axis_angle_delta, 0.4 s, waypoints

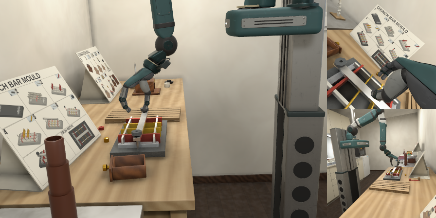R 459 163 121, -2 9 -100, 98 21 0, 40, tips 15 20 124, 24 74 125, 7 74 125. Base. Camera 183 1248 412, 16 -95 -26, -99 -15 -5

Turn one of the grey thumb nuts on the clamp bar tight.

position: -2.3 12.4 -0.8; rotation: -0.21 -0.07 0.98 22.8; gripper: 4.0; thumb: 0.0 0.0 0.0; index: 0.0 0.0 0.0; middle: 0.0 0.0 0.0
base: 0.0 0.0 0.0
